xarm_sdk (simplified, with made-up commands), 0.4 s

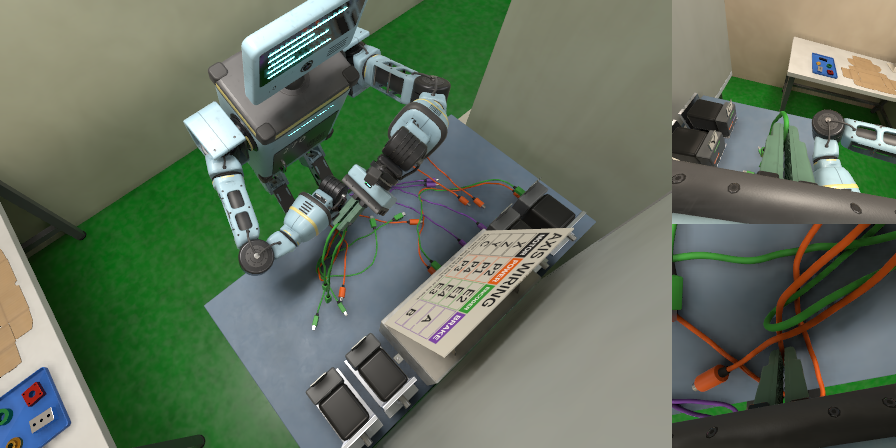R 315 -62 23, 0 -1 -100, 0 -100 1, 4. L 513 -182 465, 0 -87 -50, -100 0 0, 4. Base. Camera 807 -381 1198, -37 23 -90, 64 76 -7
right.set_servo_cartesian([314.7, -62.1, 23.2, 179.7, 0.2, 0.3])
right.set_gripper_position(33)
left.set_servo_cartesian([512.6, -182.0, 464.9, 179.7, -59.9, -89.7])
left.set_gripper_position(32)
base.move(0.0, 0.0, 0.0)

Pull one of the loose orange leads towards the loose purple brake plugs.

right.set_gripper_position(0)
left.set_servo_cartesian([512.3, -181.6, 465.1, 179.7, -60.0, -89.7])
left.set_gripper_position(0)
base.move(0.1, 0.0, 0.0)
